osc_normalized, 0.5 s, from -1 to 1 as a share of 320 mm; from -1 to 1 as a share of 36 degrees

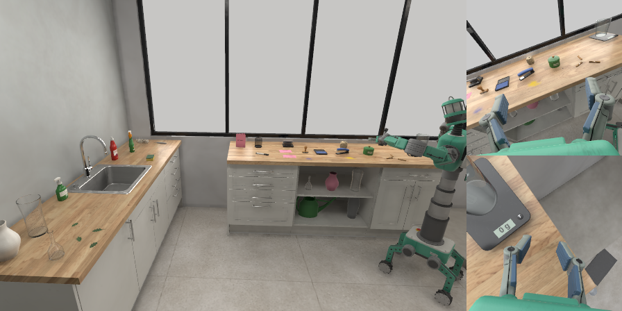R 228 -717 1034, 0 -41 -91, -100 0 0, 47. L 491 229 1209, 53 -79 -32, -83 -55 -4, 116. Base. Camera -328 2540 1874, 70 -62 -35, -66 -75 1

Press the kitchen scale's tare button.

[-0.001, 0.001, 0.000, 0.006, -0.002, 0.002, -0.73, 0.000, 0.000, 0.000, 0.000, 0.000, 0.000, -1.00, 0.000, 0.000, 0.000]
